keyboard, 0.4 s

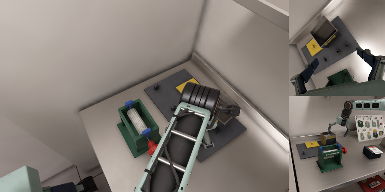R 172 561 274, 26 92 29, 22 24 -95, 138. Base. Camera 723, -3 83 56, 100 3 0

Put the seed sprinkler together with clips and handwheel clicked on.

> d42 r7 w32 k2 q10 l12
